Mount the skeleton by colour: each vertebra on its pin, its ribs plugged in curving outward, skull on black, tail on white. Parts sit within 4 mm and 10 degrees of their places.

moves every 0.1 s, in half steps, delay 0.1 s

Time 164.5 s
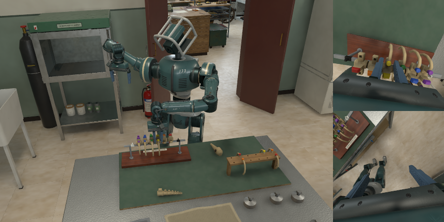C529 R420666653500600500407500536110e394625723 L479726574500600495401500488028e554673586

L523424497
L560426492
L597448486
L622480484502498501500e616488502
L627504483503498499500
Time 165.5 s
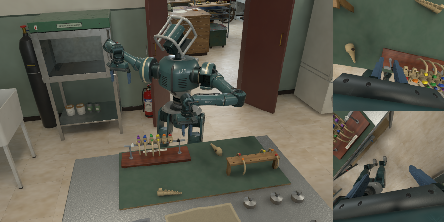C529 R420666653500600500407500536110e394625724 L524714568500600496401499487028e596668591

L629520484501498498500
L629518484503498499500e583490564
L630518482
L627518483
L629520484501498498500
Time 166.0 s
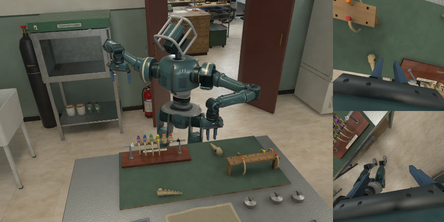C529 R420666653500600500407500536110e394625724 L558719563500600498401500486028e620668608

L629518484
L630518482500498500500
L630518482502498501500
L629518484
L626518484
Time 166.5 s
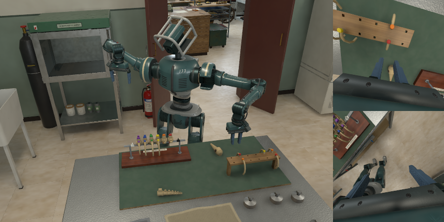C529 R420666654500600500407500536110e394625723 L592724559499600499401499484028e632666623

L620518483501498498500
L602514487
L584512490
L562508492
L545506493
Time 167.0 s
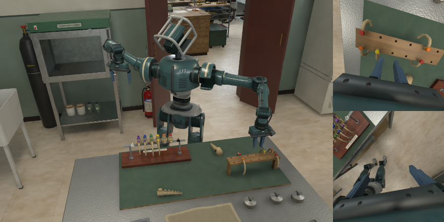C529 R420666653500600500407500536110e394625723 L620728555500600500401500483028e635665629

L531504494
L520504497
L510502499
hold
hold
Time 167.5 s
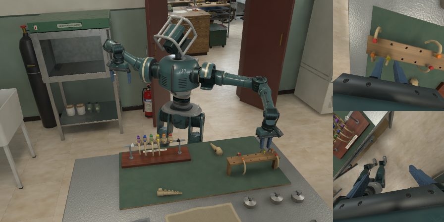C529 R420666653500600500407500536110e394625723 L628729554500600500401500483028e635665628

hold
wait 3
L501508498
L499518497
L498528499
L498532499
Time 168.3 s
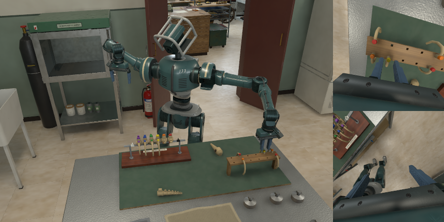C529 R420666654500600500407500536110e394625723 L628731553500600500401500483028e635666628

L500530500
L500522500
L500512500
hold
hold
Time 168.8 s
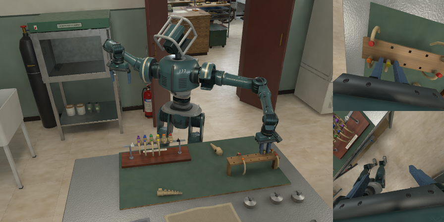C529 R420666653500600500407500536110e394625723 L628737553500600500401500483028e634667627

L500500500500502500472
hold
L502500501500500500500
hold
hold
L500500500
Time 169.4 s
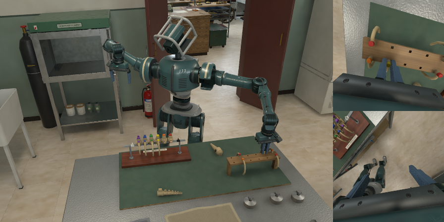C529 R420666653500600500407500536110e394625723 L628737553500600500401500484011e634667627

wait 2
L500486500
L500470500
L497440501
L490418501
L467404506
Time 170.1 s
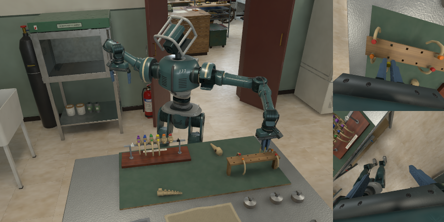C529 R420666653500600500407500536110e394625723 L628728553500600500401500484011e635666628

L440404512
L409426518
L388454524502500501500
L377474527503502502500
L371482528
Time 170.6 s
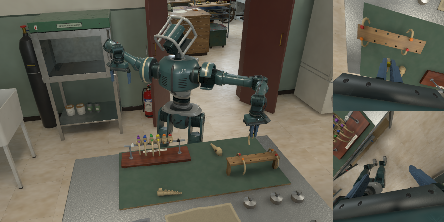C529 R420666654500600500407500536110e395625723 L607710558500600500401500484011e635664628

Re499500502 L371486528e478498462
L371488528502502501500e473496455
L372484526
L371486528503502502500
L374486527
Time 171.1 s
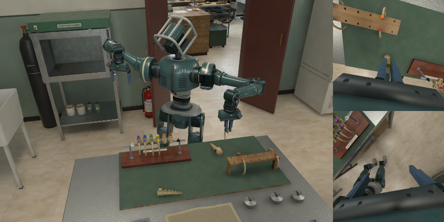C529 R420666654500600500407500536110e394625723 L574706565500600501401500486011e629664618

L374486527
L374484527502500501500e433496432
L371484528502502501500e419492431
L372484526502502501500e415492435
L374486527e405492444
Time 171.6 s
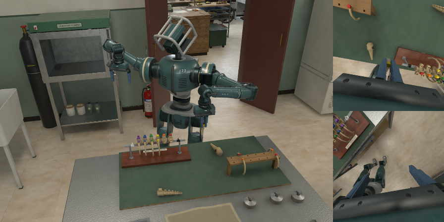C529 R420666653500600500407500536110e394625723 L541702573500600503401500487011e612664600

L374486527501500503500e402490449
L373486529501502503500
L374484527
L374486527502502501500
L374496527
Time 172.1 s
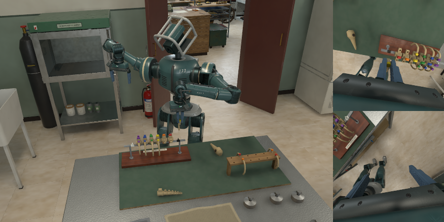C529 R420666653500600500407500536110e394625723 L508698580499600504401500488011e584662587

L377514527
L392544524501500503500e404512498
L411570519e425524503
L443580511
L469576506
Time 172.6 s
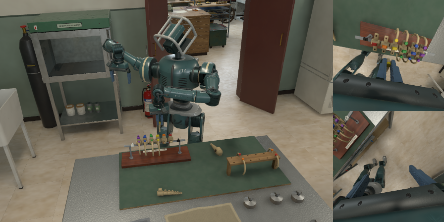C529 R420666654500600500407500536110e394624723 L480707587499600505401499488011e557663585

L487560502
L495546501
L497530501
L498520499
L500510500
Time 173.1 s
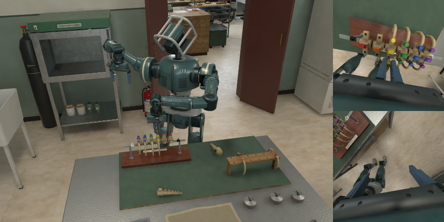C529 R420666653500600500407500536110e395625723 L477720588498600505401499488011e553671586

L500504500
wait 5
L500502500
L500508500
L502512501
L502512501
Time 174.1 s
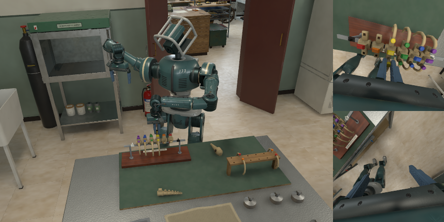C529 R420666653500600500407500536110e394625723 L477721587498600505401499488011e553672586

L500510500
L499510502
L499510502
L499512502
L500512500
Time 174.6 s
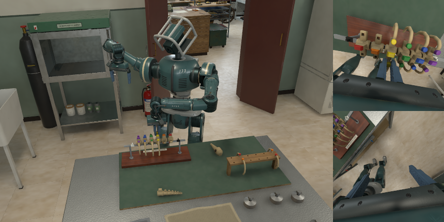C529 R420666654500600500407500536110e394625723 L477724588498600505401499488011e554673586

L500512500
L502510501
L502510501
L500508500
hold
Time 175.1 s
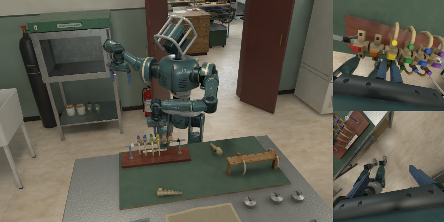C529 R420666654500600500407500536110e394625723 L477727588498600505401499488011e554675587

hold
hold
L500500500
hold
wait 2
L500500500500500500517
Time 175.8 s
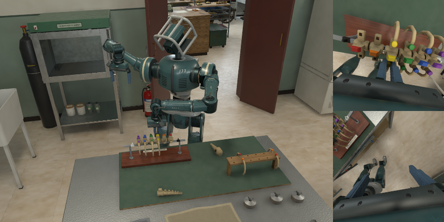C529 R420666653500600500407500536110e394625723 L477727588498600505401499488011e554675587

hold
hold
hold
hold
hold
L500488500
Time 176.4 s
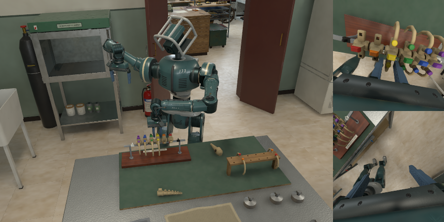C529 R420666653500600500407500536110e394625723 L477727588498600505401499488028e554675587

L501470498
L507440495
L519422490
L556436474501498498500
L594466459499498497500
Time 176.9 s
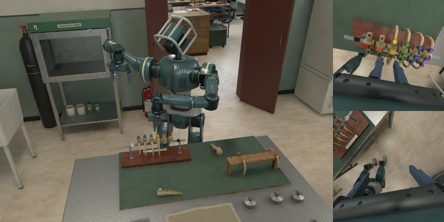C529 R420666654500600500407500536110e394625723 L480714587498600505401499488028e555670586

L621496449e613492500
L625512447
L624520448500498500500
L623522450498498499500
L624522448
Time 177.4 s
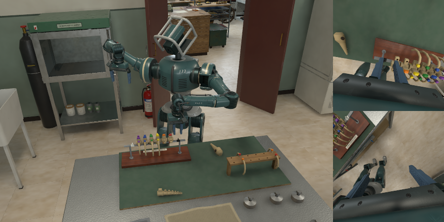C529 R420666653500600500407500536110e395625723 L511715573498600504401499486028e582669587

L624522448
L622520447498498499500e585498541
L623520446e576492541
L623520446497498498500
L624522448
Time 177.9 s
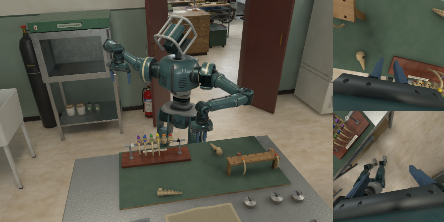C529 R420666654500600500407500536110e394625724 L543721559499600502401499485028e606669597

L624518448
L624520448
L620520446497498498500
L615520451e524492523
L600516458
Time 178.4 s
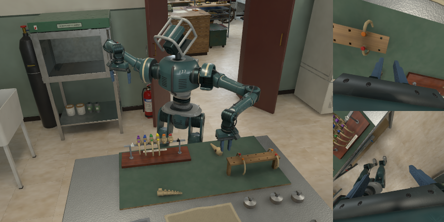C529 R420666653500600500407500536110e395625724 L575726545499600501401500484028e618670606

L582512466
L559512474
L543506481
L530504487
L521502491
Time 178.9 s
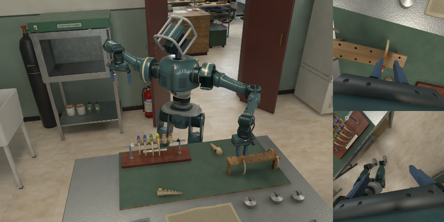C529 R420666653500600500407500536110e394625724 L592728538499600501401500484028e620670608

L509502496
L504502498
hold
L500500500
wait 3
L500508500
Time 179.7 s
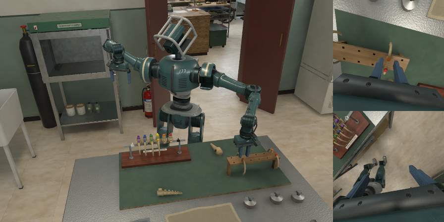C529 R420666653500600500407500536110e395625723 L594729537500600500401500484028e620670608

L499516502500498500500
L499528502
L499532502
L500530500
L500522500
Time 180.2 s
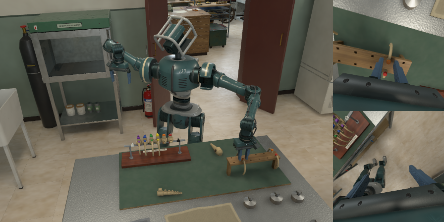C529 R420666653500600500407500536110e395625723 L594735537500600500401500483028e620671608

L500512500
hold
hold
L498500499498500499472
hold
hold
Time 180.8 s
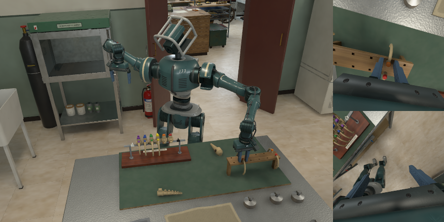C529 R420666653500600500407500536110e395625723 L594737537500600500401500483027e620672608

hold
L500500500
hold
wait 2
L500486500
L500466500
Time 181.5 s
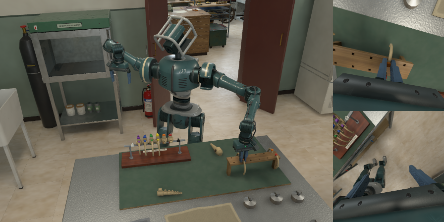C529 R420666653500600500407500536110e395625723 L594737537500600500401500483011e620672608

L497434501
L495410501
L478390506
L457384515e495468493
L425402526e488472484
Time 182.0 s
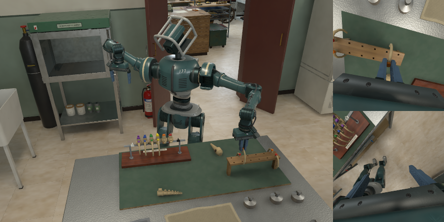C529 R420666653500600500407500536110e395625723 L591716538500600499401500483011e621668608

L400430535e479480484
L380466542
L374490543500502500500
L370508546
L370512546499500502500
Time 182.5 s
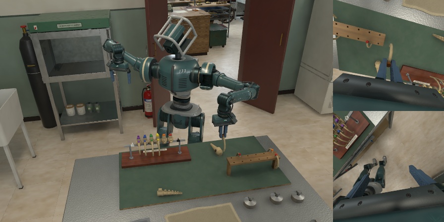C529 R420666653500600500407500536110e394625723 L563703548501600499401501484011e615664603

L370512546497500501500e447500460
L371510544
L371510544
L371512544499502502500
L373512545
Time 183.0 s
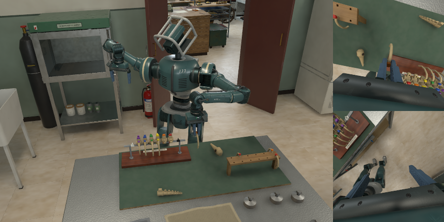C529 R420666654500600500407500536110e395625723 L530706560501600498401501484011e599665593

L373512545e405498469
L376518544497500501500
L382524541
L405536533
L429542524
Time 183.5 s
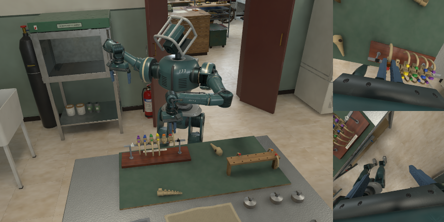C529 R420666654500600500407500536110e395625723 L498711572501600496401500485011e574666585

L454540515
L471534511
L485526505
L494520503
L498510499
